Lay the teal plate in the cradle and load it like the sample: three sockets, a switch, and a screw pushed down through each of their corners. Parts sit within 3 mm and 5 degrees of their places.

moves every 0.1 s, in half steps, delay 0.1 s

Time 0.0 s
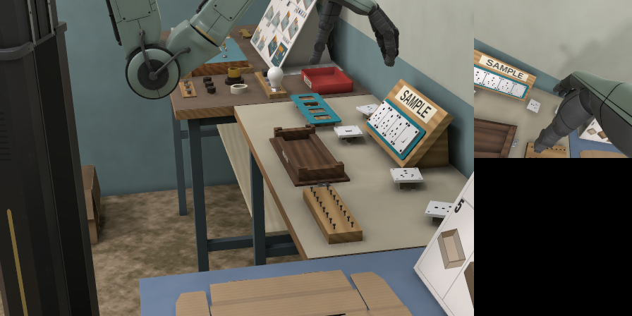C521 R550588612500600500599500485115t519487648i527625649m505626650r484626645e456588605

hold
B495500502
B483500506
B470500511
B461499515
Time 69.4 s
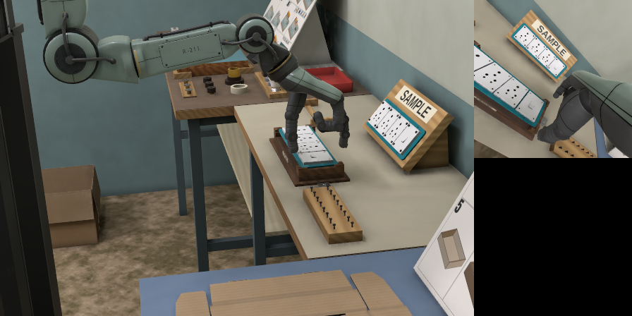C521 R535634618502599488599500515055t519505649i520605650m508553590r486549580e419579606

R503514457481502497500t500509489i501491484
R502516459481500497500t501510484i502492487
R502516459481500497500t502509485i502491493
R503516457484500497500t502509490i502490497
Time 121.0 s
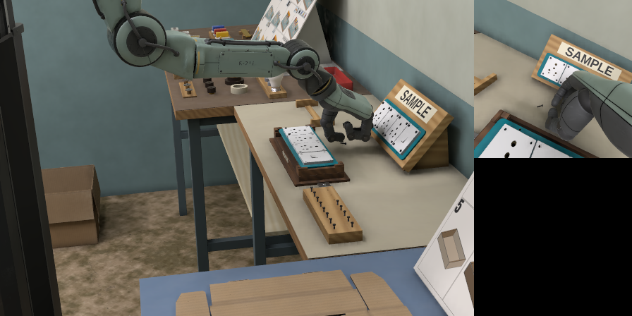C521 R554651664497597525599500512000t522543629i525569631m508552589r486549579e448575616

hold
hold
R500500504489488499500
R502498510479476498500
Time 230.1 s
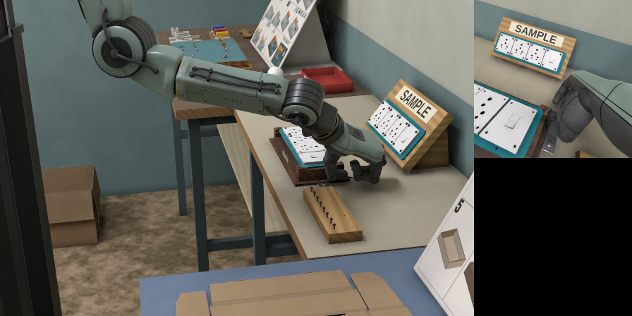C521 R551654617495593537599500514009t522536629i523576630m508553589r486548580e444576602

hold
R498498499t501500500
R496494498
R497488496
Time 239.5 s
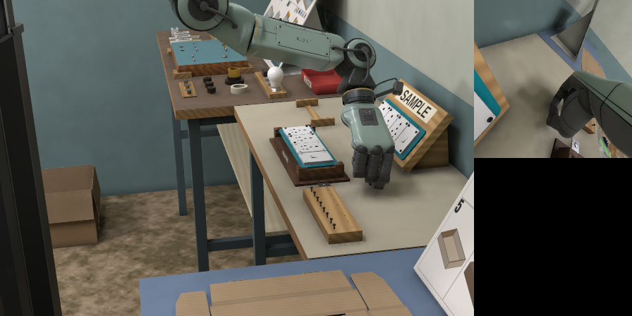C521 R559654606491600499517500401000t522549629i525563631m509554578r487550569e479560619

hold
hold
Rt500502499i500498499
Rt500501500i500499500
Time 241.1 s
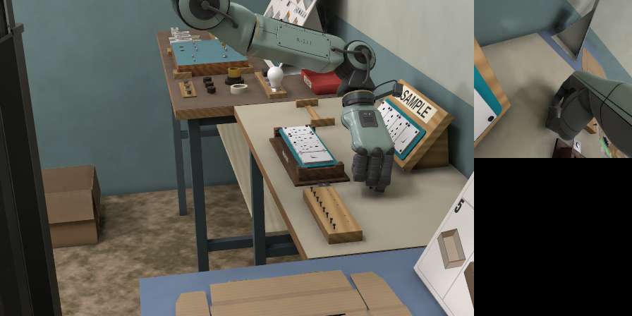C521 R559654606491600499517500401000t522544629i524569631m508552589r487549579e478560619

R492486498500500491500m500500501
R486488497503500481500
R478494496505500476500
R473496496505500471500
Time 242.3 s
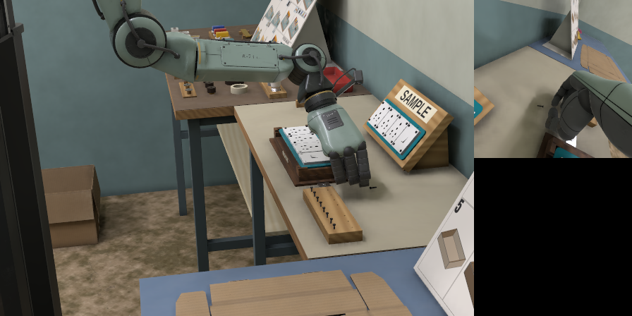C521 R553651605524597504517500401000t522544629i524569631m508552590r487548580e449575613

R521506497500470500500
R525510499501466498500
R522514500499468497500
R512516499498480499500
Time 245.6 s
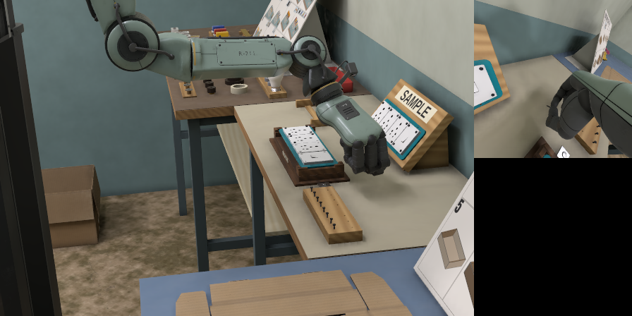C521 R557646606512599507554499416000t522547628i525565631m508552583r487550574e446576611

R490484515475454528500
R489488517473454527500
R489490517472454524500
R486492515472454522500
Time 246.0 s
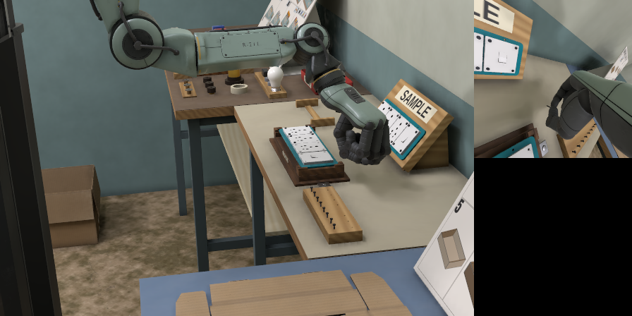C521 R553642608490598485582500443000t522547628i525565631m508552583r487550574e448575613

R483494516469454518500
R483496516469454514500
R483498516466454510500
R481500515464454509500
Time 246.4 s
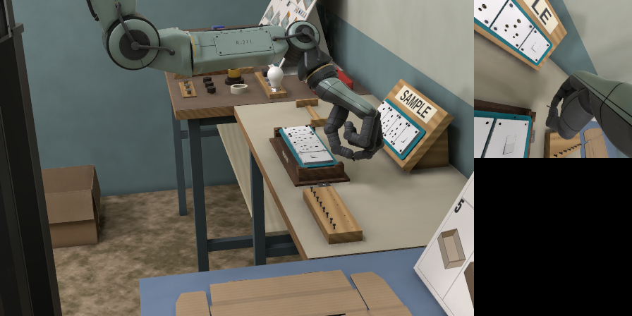C521 R550641610488591461596500471000t522547628i525565631m508552583r487550574e445576614

R480506517464454505500
R481510515466456501500
R481518511471464499500
R487524509480474499500
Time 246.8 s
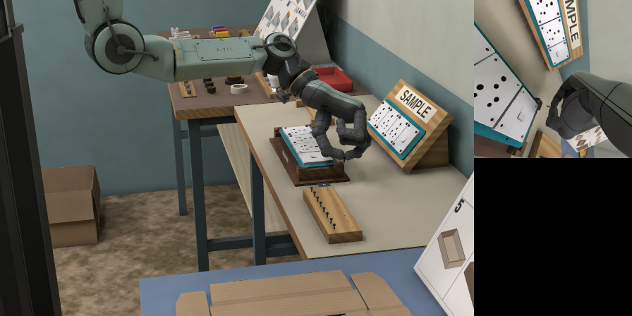C521 R546642613505575434600500508000t522547628i525565631m508552583r487550574e436578613

R492516507489486499500
R496506507
R500498509
R500498509
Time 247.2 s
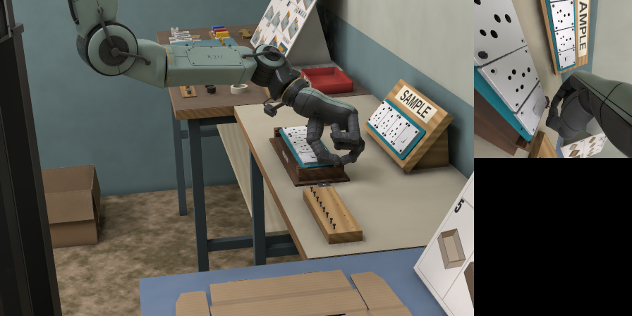C521 R545644615510572431599500514000t522547628i525565631m508552583r487550574e434578613

R499498506502500501500
R498498504504500502500
R500498500513500502500
R501498498521500503500
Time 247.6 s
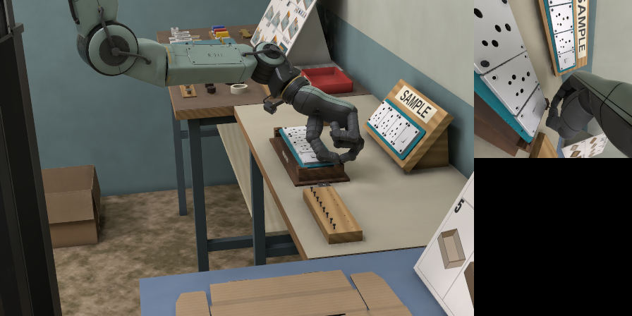C521 R545644616509575435599500514000t522547628i525565631m508552583r487550574e434578612

R499498497527500504500
R499498497531500504500
R502500496528500502500
R501500498523500502500
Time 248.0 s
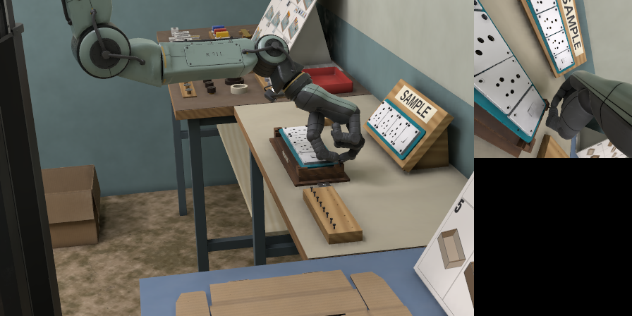C521 R545644616507587452599500514000t522547628i525565630m508552583r487550574e431579610

R500498500
R500498500504500500500
R500500500
hold
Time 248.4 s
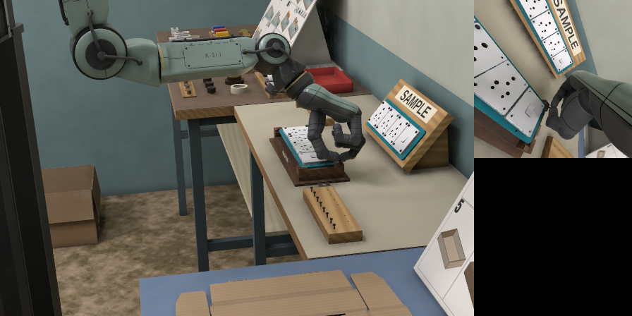C521 R545644616506590457599500514000t522547628i525565630m508552583r487550574e430579609

R501500498
R500496496
R500490496
R499486497
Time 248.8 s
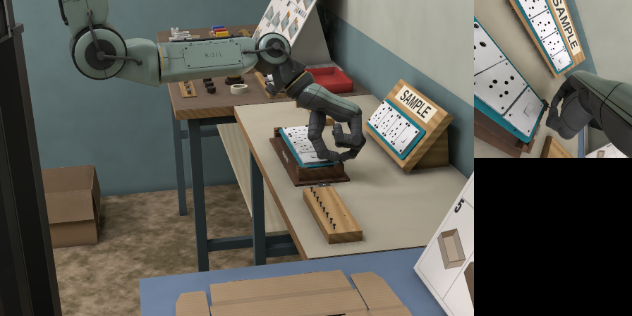C521 R545643616506590457599500514000t522547628i525565630m508552583r487550574e430579609

R500482500
R500482500
R500488500
hold
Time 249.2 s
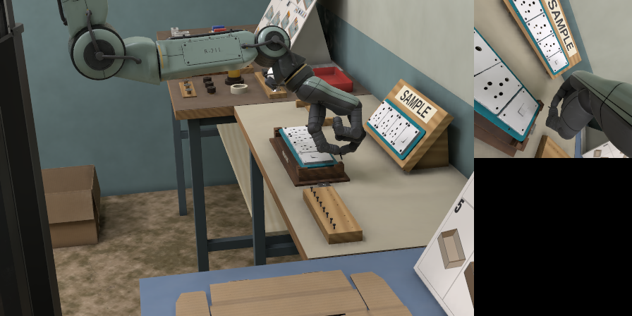C521 R545640616506590457599500514000t522547628i525565630m508552583r487550574e430579609

hold
hold
R493496528498500504500
R487492558496500509500
R480494577494500513500
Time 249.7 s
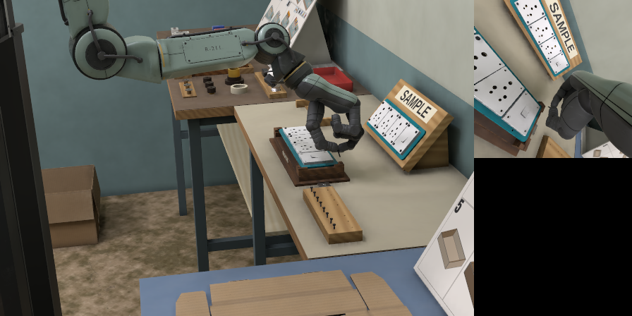C521 R544639619505590456599502514000t523547628i525565630m508552583r487550574e430579609

R477498582495500515500
R476502582494500517500
R478500581494500517500
R477500580496500518500
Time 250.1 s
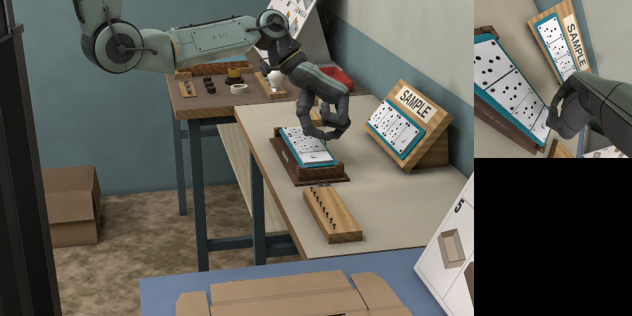C521 R538639639494587451598515514000t523547628i525565630m508552583r487550574e438577617

R477500578497500516500
R483506558497500512500
R490512533498500508500
R496508513
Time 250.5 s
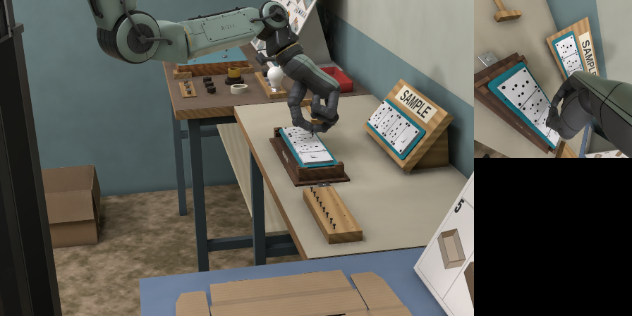C521 R534640651487585448596523513000t523547628i525565630m508552583r487550574e443575623

hold
hold
R509502495
R516504494
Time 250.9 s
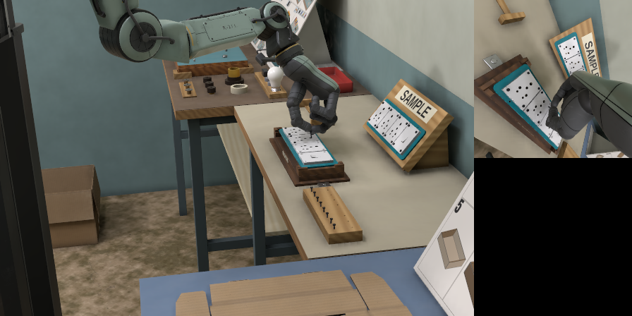C521 R534640652486585449596524513000t523547628i525565630m508552583r487550574e445575624

R516502494
R511502496
R504504497
R501504498
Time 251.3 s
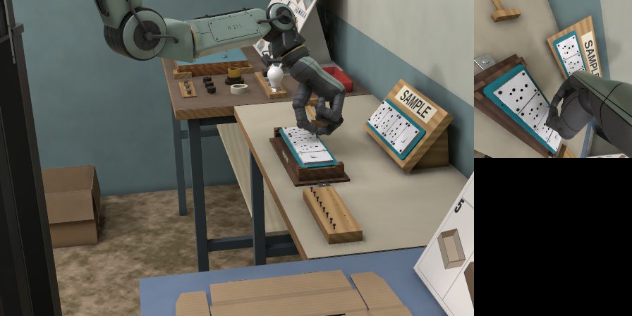C521 R537641651486585449596524513000t523547628i525565630m508552583r487550574e446574624

R501504498
R501504498
R501504498
R500504500
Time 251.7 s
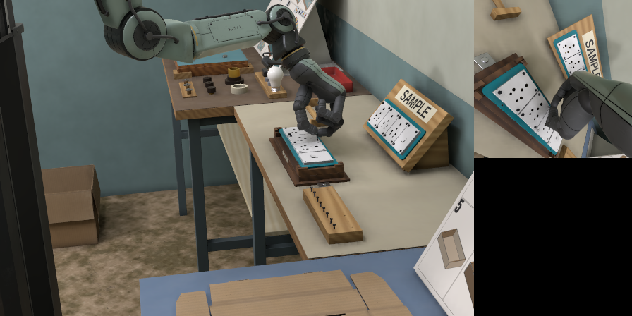C521 R537642651486585449596524513000t522547628i525565630m508552583r487550574e446574624

R500502500
hold
hold
R500502500
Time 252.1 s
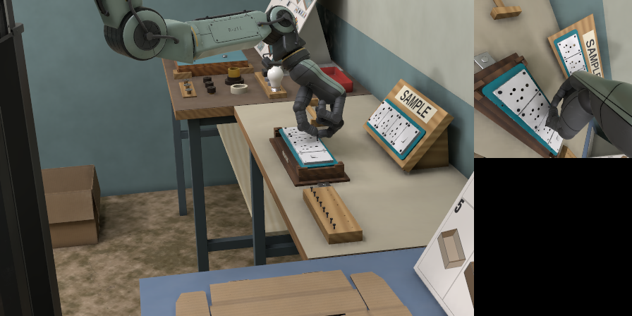C521 R537642651486585449596524513000t523547628i525565630m508552583r487550574e446574624

R500504500
R500506500
R500506500
hold
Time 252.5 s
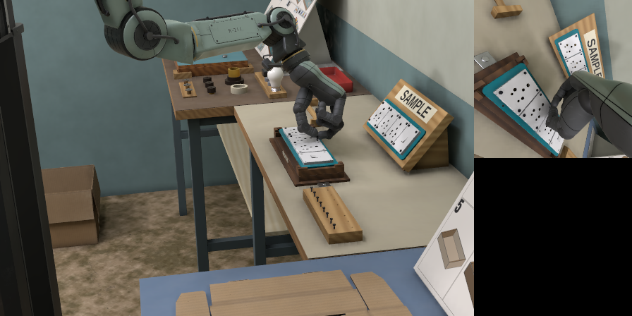C521 R537643651486585449596524513000t523547628i525565630m508552583r487550574e447574624

hold
hold
hold
Rt499501500
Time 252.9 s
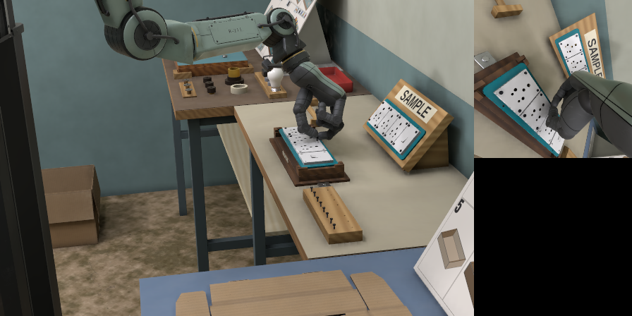C521 R537644651486585449596524513000t523547628i525565630m508552583r487550574e447574624

Rt500499500i500499500
Ri500501500
hold
Rt500499500i500502500
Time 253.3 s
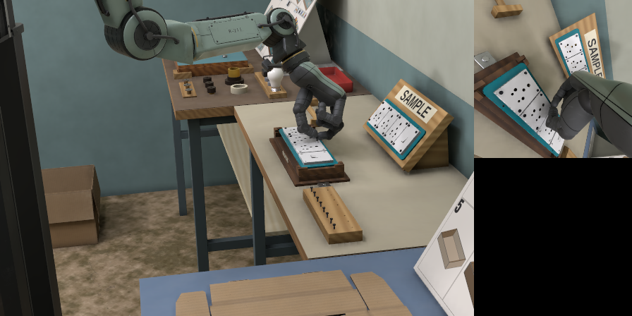C521 R537644651486585449596524513000t522546628i525565630m508552583r487550574e447574624

Rt500498500i499504500m500500503r500499503
Rm500499504r500499504
Rm500500505r500499504
Rr500500503
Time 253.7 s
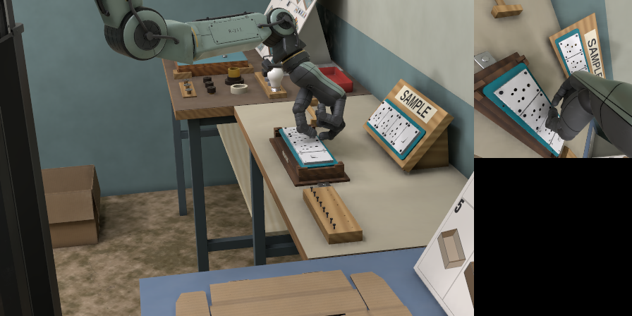C521 R537644651486585449596524513000t522544628i524569630m508552587r487548578e447574624

Rm500501502
R498494499m500501502
R498486499
R497484501504502493500
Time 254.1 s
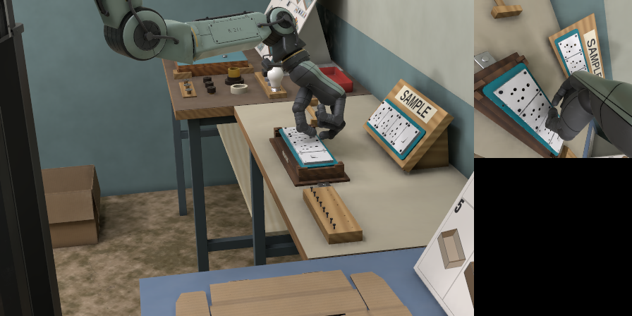C521 R537643651486585449596524513000t522544628i524569631m508553589r487549579e446574624

R494490499507502481500
R490496497511500472500
R488498497512500470500
R488500497510500476500
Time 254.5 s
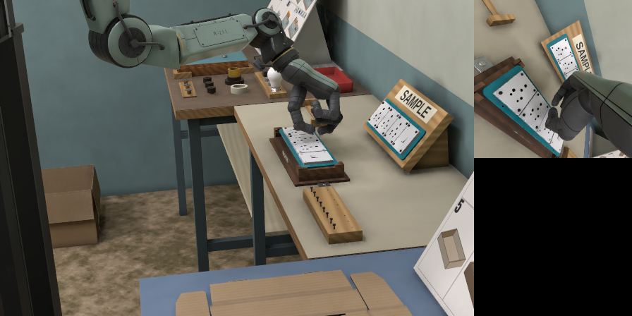C521 R536641651499589455599508514000t522544628i524569631m508553590r487549579e439577620

R488504497
R490510497
R496514500
R500516500
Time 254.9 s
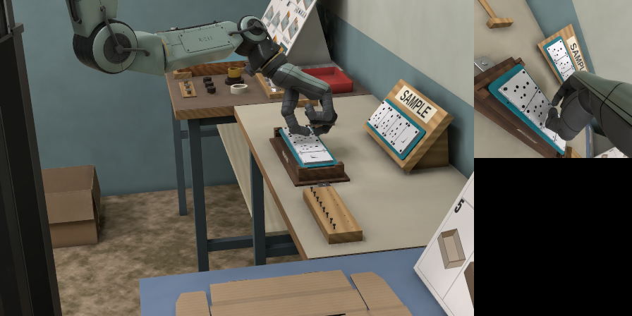C521 R534642650506590457599500514000t522544628i524569631m508553590r487549579e433578616

R500514500
R498510499
hold
R499500497
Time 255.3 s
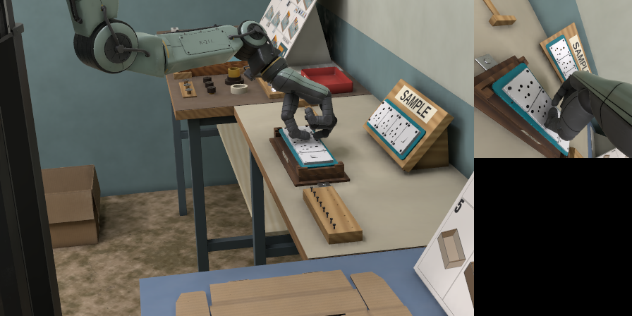C521 R534644651506590457599500514000t522544628i524569630m508553590r487549579e433578616

R499492497i500500501
R499486484
R497484456
R493488428
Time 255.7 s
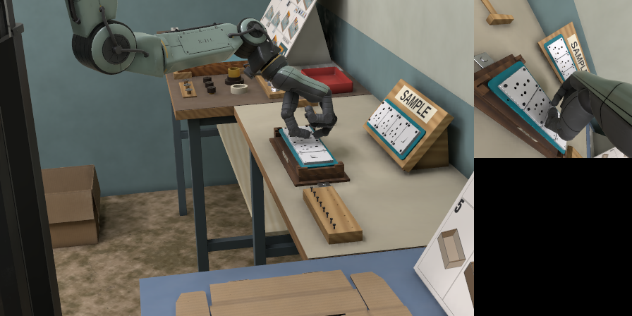C521 R534642648506590457599500514000t522544628i524569631m508553590r487549579e432578615

R491494409498500499500
R491500400
R490502397
R490502397
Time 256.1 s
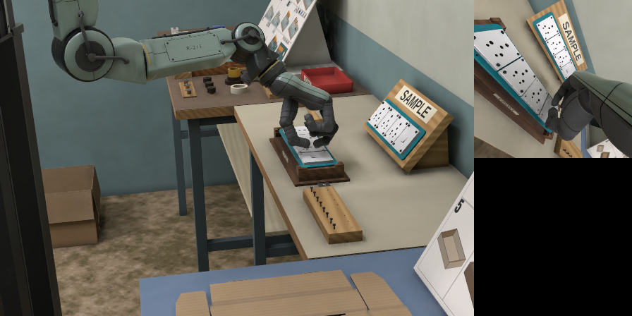C521 R532641628506590457599500514000t522544628i524569631m508553590r487549579e423579608

R491502400
R491502400
R489502399
R491506409
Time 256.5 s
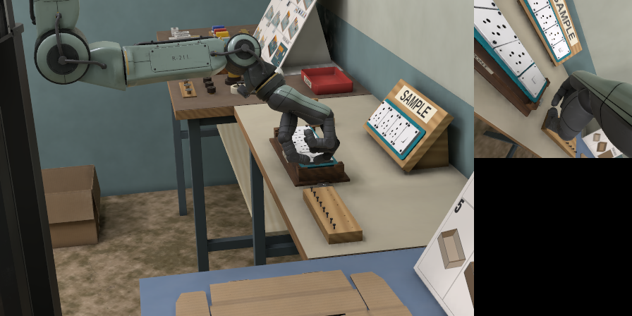C521 R530642602506590457599500514000t522544628i524569631m508553590r487549579e413579605

R494514430
R496514458
hold
hold
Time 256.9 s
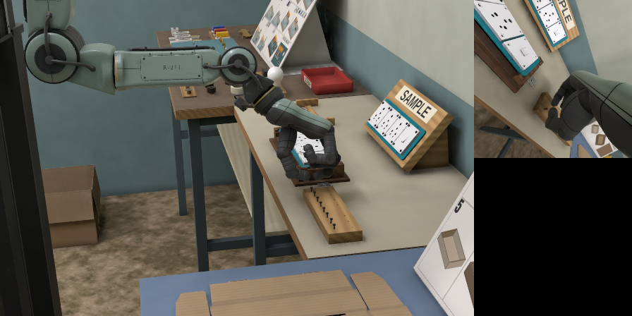C521 R528644592506590457599500514000t522544628i524569631m508553590r487549579e411579606

hold
R500500500
R500506500
R501514503
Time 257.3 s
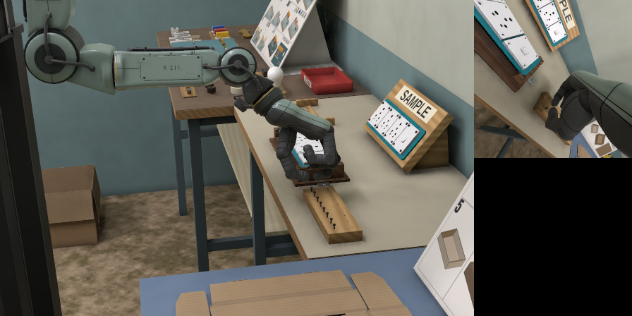C521 R528645592506590457599500514000t522544628i524569631m508553590r487549579e411579606

R501516503
R502514501
R500510500
hold
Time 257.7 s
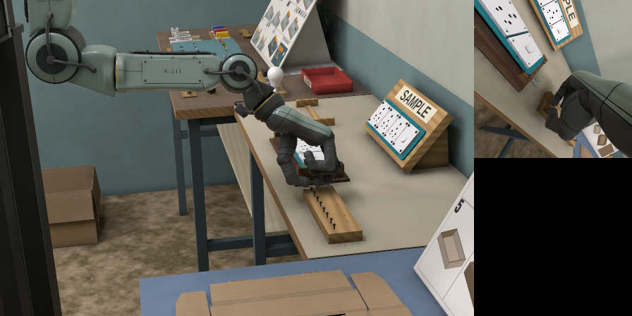C521 R529648593506590457599500514000t522544628i524569631m508553590r487549579e411579606

hold
hold
R500498500
hold
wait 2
